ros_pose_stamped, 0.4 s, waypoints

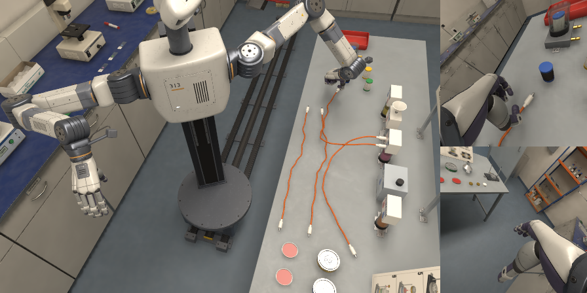R 421 -327 1117, 0 0 -100, 100 0 0, 96, tips 15 -12 123, 21 106 124, 4 106 125, -13 107 122, -28 104 102. L -90 693 845, -2 11 -99, 96 29 1, 13, tips 17 -27 106, 17 -66 107, 6 -43 74, -10 -40 66, -22 -39 59. Base. Camera 973 8 1928, -62 5 -78, 20 98 -10
right_pose: {position: {x: 0.4207, y: -0.3267, z: 1.1166}, orientation: {x: -0.707, y: -0.707, z: 0.000, w: 0.000}}
right_gripper: {position: 0.0960}
right_thumb: {thumb_x: 0.0149, thumb_y: -0.0120, thumb_z: 0.1231}
right_index: {index_x: 0.0211, index_y: 0.1056, index_z: 0.1242}
right_middle: {middle_x: 0.0039, middle_y: 0.1063, middle_z: 0.1253}
right_ring: {ring_x: -0.0125, ring_y: 0.1067, ring_z: 0.1216}
right_little: {little_x: -0.0281, little_y: 0.1044, little_z: 0.1022}
left_pose: {position: {x: -0.0899, y: 0.6928, z: 0.8450}, orientation: {x: -0.595, y: -0.802, z: -0.035, w: 0.041}}
left_gripper: {position: 0.0126}
left_thumb: {thumb_x: 0.0175, thumb_y: -0.0273, thumb_z: 0.1065}
left_index: {index_x: 0.0175, index_y: -0.0665, index_z: 0.1073}
left_middle: {middle_x: 0.0060, middle_y: -0.0434, middle_z: 0.0738}
left_ring: {ring_x: -0.0096, ring_y: -0.0398, ring_z: 0.0661}
left_little: {little_x: -0.0217, little_y: -0.0391, little_z: 0.0593}
base: {forward: 0.0000, left: 0.0000, turn_left: 0.000}

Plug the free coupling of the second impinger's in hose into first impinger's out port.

right_pose: {position: {x: 0.4212, y: -0.3268, z: 1.1162}, orientation: {x: -0.707, y: -0.707, z: 0.001, w: 0.001}}
left_pose: {position: {x: -0.0992, y: 0.7141, z: 0.8043}, orientation: {x: -0.592, y: -0.804, z: -0.031, w: 0.043}}
left_gripper: {position: 0.0129}
left_thumb: {thumb_x: 0.0176, thumb_y: -0.0275, thumb_z: 0.1064}
left_index: {index_x: 0.0177, index_y: -0.0670, index_z: 0.1080}
left_middle: {middle_x: 0.0060, middle_y: -0.0436, middle_z: 0.0737}
left_ring: {ring_x: -0.0096, ring_y: -0.0398, ring_z: 0.0662}
left_little: {little_x: -0.0216, little_y: -0.0391, little_z: 0.0594}
